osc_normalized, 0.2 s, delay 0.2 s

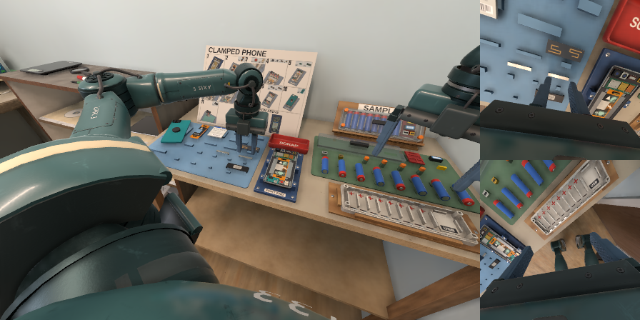R 479 38 175, 0 0 -100, 0 -100 0, 110. L 411 395 44, 1 0 -100, 52 -85 1, 33. Base. Head 48 40. Camera 86 63 390, 51 57 -64, 74 -67 0

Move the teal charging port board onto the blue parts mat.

[0.000, 0.000, 0.000, 0.000, 0.000, 0.000, -1.00, -0.014, -0.071, 0.032, -0.009, 0.006, 0.230, 0.83, 0.000, 0.000, 0.000, 0.000, 0.000]
